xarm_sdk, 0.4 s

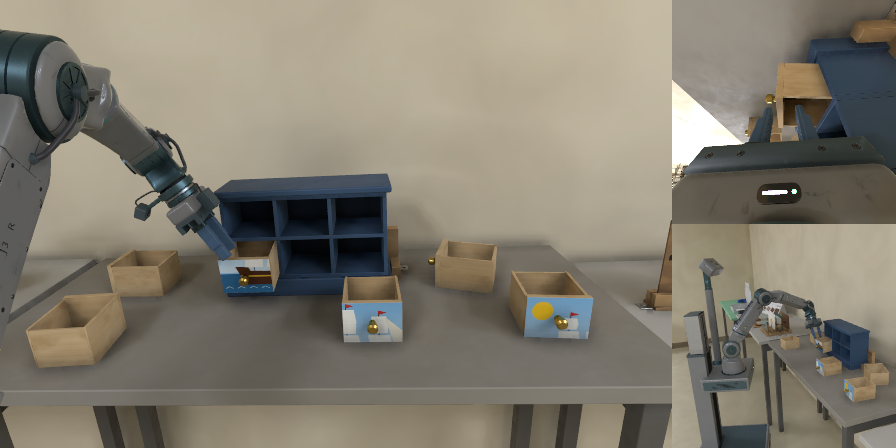R 631 112 134, 23 -46 -86, 93 38 4, 32. Base. Camera -3 -377 416, 88 36 -30, 36 -93 -5
arm.set_servo_cartesian([631.5, 111.6, 134.4, 177.0, 30.4, 110.6])
arm.set_gripper_position(251)
base.move(0.0, 0.0, 0.0)

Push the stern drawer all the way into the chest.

arm.set_servo_cartesian([612.7, 94.0, 143.1, 178.0, 24.9, 140.8])
